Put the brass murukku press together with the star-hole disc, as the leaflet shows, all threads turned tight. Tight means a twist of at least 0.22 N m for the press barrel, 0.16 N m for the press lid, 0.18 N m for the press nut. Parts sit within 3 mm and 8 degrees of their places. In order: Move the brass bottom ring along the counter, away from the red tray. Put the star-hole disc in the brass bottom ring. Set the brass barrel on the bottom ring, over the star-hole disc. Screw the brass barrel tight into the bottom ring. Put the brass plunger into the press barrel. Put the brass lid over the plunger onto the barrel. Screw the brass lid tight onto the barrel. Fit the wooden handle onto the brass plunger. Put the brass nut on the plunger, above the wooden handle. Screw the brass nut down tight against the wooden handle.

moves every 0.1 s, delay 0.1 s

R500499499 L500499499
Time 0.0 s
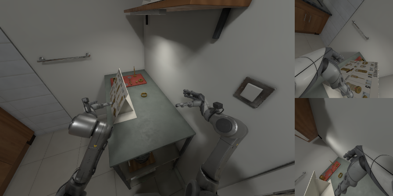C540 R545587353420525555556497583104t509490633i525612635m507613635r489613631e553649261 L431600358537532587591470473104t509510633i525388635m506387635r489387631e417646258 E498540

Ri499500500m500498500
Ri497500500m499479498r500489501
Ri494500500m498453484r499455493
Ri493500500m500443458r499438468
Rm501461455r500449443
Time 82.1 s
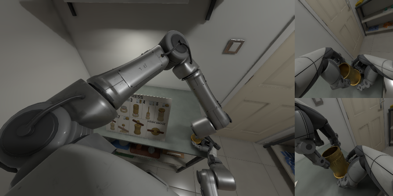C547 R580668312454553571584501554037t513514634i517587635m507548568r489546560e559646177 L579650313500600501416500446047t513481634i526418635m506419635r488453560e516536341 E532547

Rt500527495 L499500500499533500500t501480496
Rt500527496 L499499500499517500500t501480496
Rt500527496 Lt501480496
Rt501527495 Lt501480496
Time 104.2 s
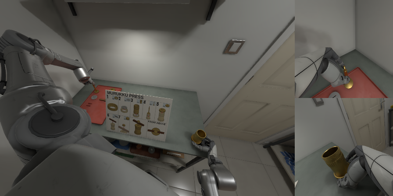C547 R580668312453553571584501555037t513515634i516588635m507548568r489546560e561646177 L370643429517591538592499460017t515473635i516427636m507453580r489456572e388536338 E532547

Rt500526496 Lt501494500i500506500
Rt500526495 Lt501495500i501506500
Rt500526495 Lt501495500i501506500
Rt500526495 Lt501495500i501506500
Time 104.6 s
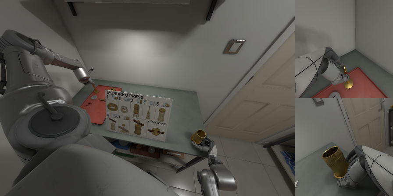C547 R580668312453553571584501555037t513515634i516588635m507548568r489546560e561646177 L370643429517591538592499460007t516466635i517433636m507453580r489456572e388536338 E532547

Rt500526495 Lt501495500i501506500
Rt500526496 Lt500498499i500504499
Rt500526496 Lt502483493i503518492m500500498r500500498
Rt500526495 Lt504468486i506531484m500500496r500500497
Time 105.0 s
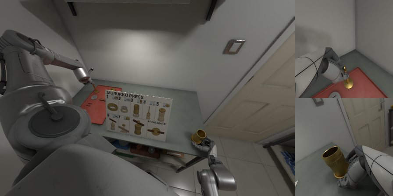C547 R580668312453553571584501555037t513515634i516588635m507548568r489546560e561646177 L370643429517591538592499460001t516463635i517438636m507453580r489456572e388536338 E532547

Rt500526495 L501495498t505461480i508537478r500500497
Rt500526495 L503484497t505462480m500500497r500500497
Rt500526495 L508473495t505462480m500500497r500500497
Rt499526496 L520464488500502500500t505462481m500500497r500500497
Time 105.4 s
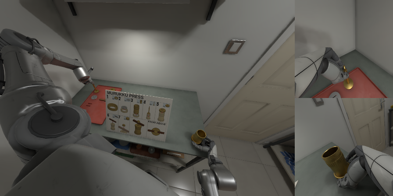C547 R581668311453553571584501555037t513515634i516588635m507548568r489546560e561646177 L371641428517591538592499460000t517461634i517440635m507453576r489456568e387535337 E532547

Rt499526496 L532459482500505500500t505463481m500500497r500500497
Rt499526495 L540457479500509500500t505462480m500500497r500499497
Rt499526495 L544457477500511500500t505462480m500500497r500499497
Rt499526495 L546458475500513500500t505462480m500500497r500499497
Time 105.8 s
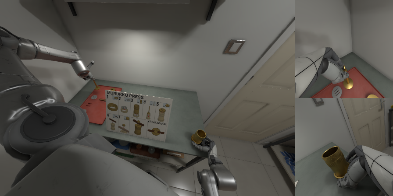C547 R580668312453553571584501555037t513515634i516588635m507548568r489546560e561646177 L382625423519591537589500454000t517461634i517440635m507452572r489456564e379526326 E532547

Rt499526495 L547458474500514499500t505462480m500500497r500499498
Rt499526495 L547459474500514499500t505462480m500499497
Rt499526496 L548460474499515499500t505462480r500498499e487499474
Rt499526496 L548462473499516499500t505463480
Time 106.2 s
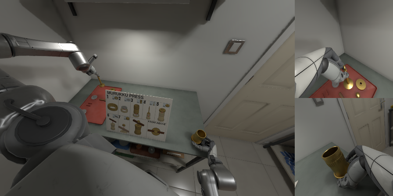C547 R580668312453553571584501555037t513515634i516588635m507548568r489546560e561646177 L402608413526591534579501438000t517461634i517440635m507452568r489455561e372522312 E532547

Rt499526495 L549463473500517499500t505463480
Rt499526495 L549464472500518500500t504463481
Rt499526495 L550464472499518500500t504463481
Rt499526495 L550465471499518499500t504463481e496502492
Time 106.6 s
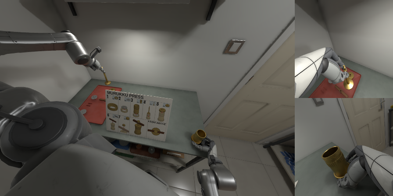C547 R580668312453553571584501555037t513515634i516588635m507548568r489546560e561646177 L422593402532591527562501422000t517460634i517440635m507451568r489453560e368522304 E532547

Rt499526495 L551467471499519499500t504463481e497503496
Rt499526495 L551468470500519499500t504463481e501501501
Rt499526495 L552469470500519499500t504463481e502500505
Rt499526495 L553470469499520499500t504463481e504500510
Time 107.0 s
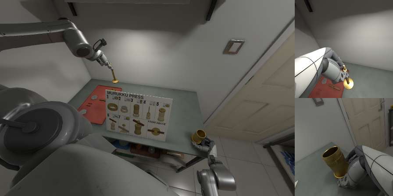C547 R580668312453553571584501555037t513515634i516588635m507548568r489546560e561646177 L443579390538591517540501408000t517461634i517440635m507451568r489453560e367523302 E532547

Rt499526495 L554472469499521499500t504463481
Rt499526495 L554474468500520500500t504463481
Rt499526495 L555476468500520500500t504463481
Rt499526495 L556479467499521499500t504463481
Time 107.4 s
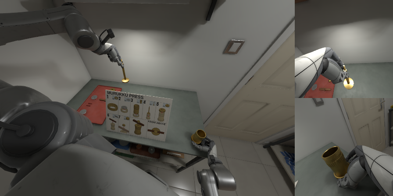C547 R580668312453553571584501555037t513515634i516588635m507548568r489546560e560646177 L464568377541591506513501401000t517461634i517440635m507451568r489453560e370521308 E532547

Rt499526495 L556482467499521499500t504463481
Rt499526495 L556484466500520499500t504463481
Rt499526495 L558488466500520499500t504463481
Rt499526496 L558492466499519499500t504463481
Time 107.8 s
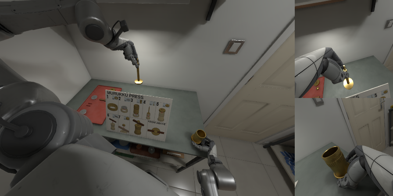C547 R580668312453553571584501554037t513515634i516588635m507548568r489546560e560646177 L487561363541591494484501401000t517460634i517440635m507451568r489453560e378517320 E532547

Rt499526496 L559496466499518499500t504463481e541485538
Rt499526495 L559500466499517499500t504463481e546484537
Rt499526495 L558505466500516499500t504463481e552486536
Rt499526495 L557511466500514500500t504463481e557490536
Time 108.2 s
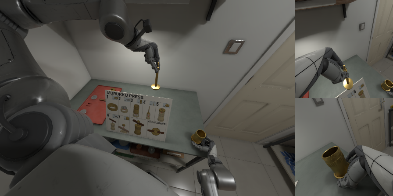C547 R580668312453553571584501554037t513514634i516588635m507548568r489546560e560646177 L514560347537591482457500410000t517460634i517440635m507451568r489453560e400510340 E532547

Rt499526495 L557515467499512499500t504463481i508537478e562492534
Rt498526495 L556520468499510499500t504463481e567495531
Rt498526495 L554525470500507499500t504463481e570498527
Rt498526495 L552531471500504499500t504463481e573504523
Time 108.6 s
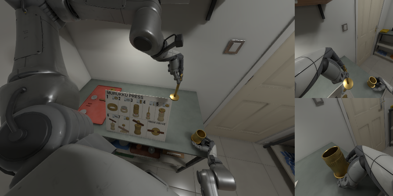C547 R580668312453553571584501554037t513514634i516588635m507548568r489546560e560646177 L534566335534591476444500417000t517460634i517440635m507451568r489453560e420508350 E532547

Rt498526495 L550535472500502499500t504463481e575508518
Rt498526495 L547539474t504463481e575515514
Rt498526495 L545542476t504463481e572522510
Rt498526495 L542546478t504463481e568529506
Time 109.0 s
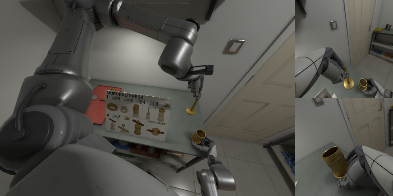C547 R580668312453553571584501554037t513514634i516587635m507548568r489546560e559646177 L555580324533591475440500420000t517460634i517440635m507451568r489453560e450510358 E532547

Rt498526495 L539548481t504463481e561534503
Rt498526495 L534548484t504463481e553537500
Rt498526495 L528545486t504463481e544538498
Rt498526495 L521540490t504463481e532533498
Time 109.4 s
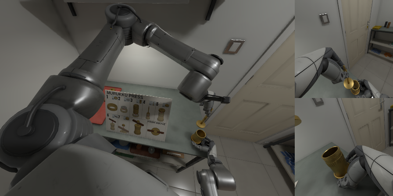C547 R579668312453553571584501554037t513514634i516587635m507548568r489546560e559646177 L573602316533591475440500420000t517460634i518440635m507451568r489453560e480527359 E532547

Rt498526495 L515534493t504463481
Rt498527495 L508527496t504463481
Rt498526495 L504519497500500500500t504463481
Rt498526495 L501509498t504463481
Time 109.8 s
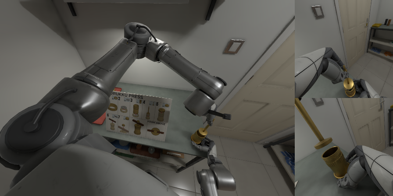C547 R579668312453553571584501554037t513514634i516587635m507548568r489546560e559646177 L578615314534591475440500420000t517460634i518440635m507451568r489453560e486535358 E532547

Rt498526495 Lt504463481
Rt498526495 Lt504463481
Rt498526495 L499499500t504463481
Rt498526495 L499499500t504463481
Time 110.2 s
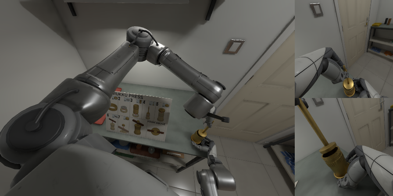C547 R580668312453553571584501554037t513514634i516587635m507548568r489546560e559646177 L579617313533591475440500420000t517460634i518440635m507451568r489453560e488537358 E532547

Rt498526495 Lt504463481
Rt498526495 L498499500t504463481
Rt498526495 L498500500t504463481
Rt498526495 Lt504463481
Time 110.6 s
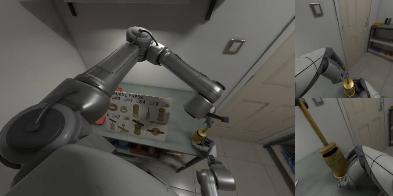C547 R580668312453553571584501554037t513514634i516587635m507548568r489546560e559646177 L579618314533591475440500420000t517460634i518440635m507451568r489453560e487537358 E532547

Rt498526495 L499499500t504463481
Rt498526495 Lt504463481
Rt498526495 Lt504463481
Rt498526495 L498499499501500499500t504463481
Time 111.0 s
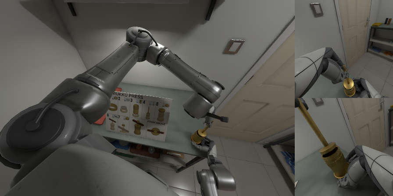C547 R580668312453553571584501554037t513514634i516587635m507548568r489546560e559646177 L579618314533591475440500420000t517460634i518440635m507451568r489453560e487537358 E532547

Rt498526495 L498500499501500497500t504463481
Rt498526495 L498501499t504463481
Rt498526495 L498503499501500499500t503463481
Rt498526495 L499504499t503463481
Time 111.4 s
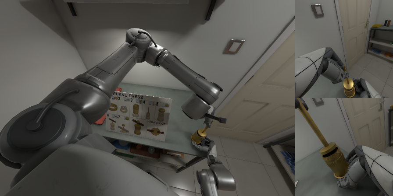C547 R580668312453553571584501554037t513514634i516587635m507548568r489546560e559646177 L578618314536590476440502420000t517460634i518440635m507451568r489453560e487539359 E532547

Rt498526495 L499504499t503463481
Rt498526495 L499503499t503463481
Rt498526495 L499502499t503463481
Rt498526495 Lt503463481
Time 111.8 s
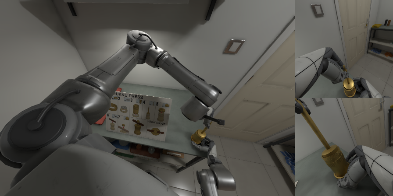C547 R580668312453553571584501554037t513514634i516587635m507548568r489546560e559646177 L578620314536590476440503420000t517460634i518440635m507451568r489453560e487540359 E532547

Rt498526495 L499500500t503463481
Rt498526495 Lt503463481
Rt498526495 Lt503463481
Rt497526495 Lt503463481
Rt497526495 L499505499t503463481
Rt497526495 L499512499t503463481
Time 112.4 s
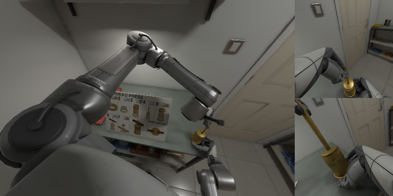C547 R580668312453553571584501554037t513514634i516587635m507548568r489546560e559646177 L578621314536590476440503420000t517460634i518440635m507451568r489453560e487541359 E532547

Rt497526495 L499519499t503463481
Rt497526495 L500525500t503463481
Rt497526495 L500528499t503463481
Rt497526495 L499528499t503463481
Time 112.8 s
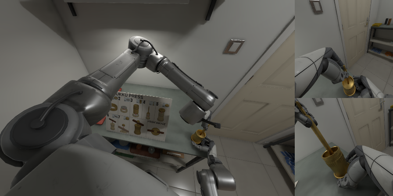C547 R580668312453553571584501554037t513514634i516587635m507548568r489546560e559646177 L578628314536590476440503420000t517460634i518440635m507451568r489453560e488547359 E532547

Rt497526495 L499525499t503463481
Rt497526495 L499523499t503463481
Rt497526495 L499519499t503463481e502515498
Rt497526495 L499516500t503463481e503512497
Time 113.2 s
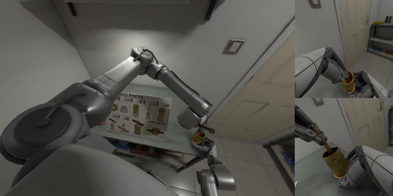C547 R580668312453553571584501554037t513514634i516587635m507548568r489546560e559646177 L578638314536590476440503420000t517460634i518440635m507451568r489453560e489555358 E532547

Rt497526495 L499511499t503463481e502506499
Rt497526495 L499505499t503463481
Rt497526495 Lt503463481
Rt497526495 Lt503463481
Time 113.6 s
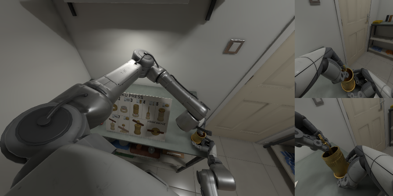C547 R580668312453553571584501554037t513514634i516587635m507548568r489546560e559646177 L578643314536590476440503420000t517460634i518440635m507451568r489453560e489558358 E532547

Rt497526495i503471494 L499499500t503463481
Rt497526495 Lt503463481
Rt497526495 Lt503463481
Rt497526495 Lt503463481
Rt497526495 Lt503463481
Rt497526495 L499499500t503463481
Rt497526495 Lt503463481
Rt497526495 Lt503463481
Rt497526495 Lt503463481
Rt497526495 L499500499t501477491i504524489
Rt497526495 L500501499t500496499i501504499
Rt497526495 Lt500501500i499500500
Rt497526495 L500501499i499500500
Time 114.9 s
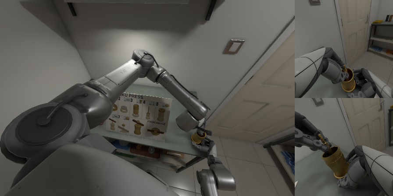C547 R580668312453553571584501554037t513514634i516587635m507548568r489546560e559646177 L578643314536590476440503420001t516462634i518438636m507451567r489453560e490558358 E532547

Rt497526495 Lt500500499i499500499
Rt497526495 L499500499t500500499i500499499
Rt497526495 Lt500503499i500496499
Rt497526495 Lt499507500i499492500m500500502r500502504
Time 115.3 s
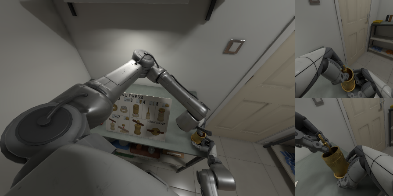C547 R580668312453553571584501554037t513514634i516587635m507548568r489546560e559646177 L578643314536590476440503420004t516464633i517436635m507451567r489453560e489558358 E532547

Rt497526495 Lt498509501i499489500m500502508r500501505
Rt497526495 Lt498508501i499491501m500501505r500501506
Rt497526495 Lm500501507r500501506
Rt497526495 Li500498500m500500506
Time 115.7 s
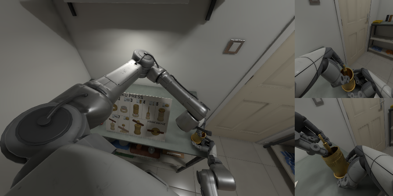C547 R580668312453553571584501554037t513514634i516587635m507548568r489546560e559646177 L578643314536590476440503420018t515473634i516425636m507453574r489455566e490558358 E532547

Rt497526495 Lr500502504
Rt497526495
Rt497526495 Lm499500501
Rt497526495
Rt497526495 L499495500m500500501
Rt497526495 L497485501
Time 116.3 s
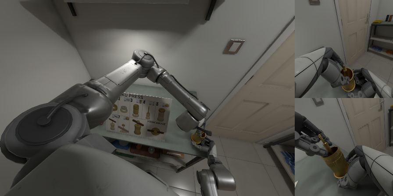C547 R580668312453553571584501554037t513514634i516587635m507548568r489546560e559646177 L578643314536590476440503420020t514474634i517424635m506453579r489457571e490558358 E532547

Rt497526495 L496476501
Rt497526495 L495474502
Rt497526495 L496476502
Rt497526495 L497479502
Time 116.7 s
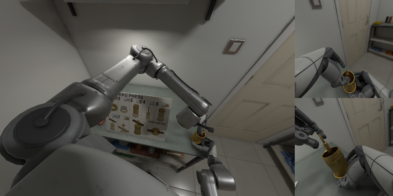C547 R580668312453553571584501554037t513514634i516587635m507548568r489546560e559646177 L577635314536590476440503420020t514474634i517424635m507453580r489457571e488551359 E532547

Rt497526495 L498484501
Rt497526495 L498492500
Rt497526495
Rt497526495
